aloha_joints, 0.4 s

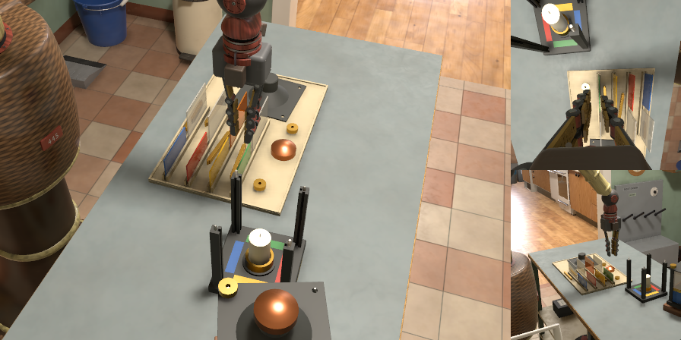R joints -12 22 29 91 0 38 91, 599 119 176, 1 0 -100, -98 -19 -1, 18. Torso joints 325. Base. Camera 977 -569 881, -31 62 -72, 88 47 2
[-0.205, 0.383, 0.499, 1.584, -0.003, 0.662, 1.589, 0.14, 0.325, 0.000, 0.000, 0.000]

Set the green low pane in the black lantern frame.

[-0.241, 0.450, 0.557, 1.580, 0.009, 0.539, 1.623, 0.14, 0.325, 0.000, 0.000, 0.000]
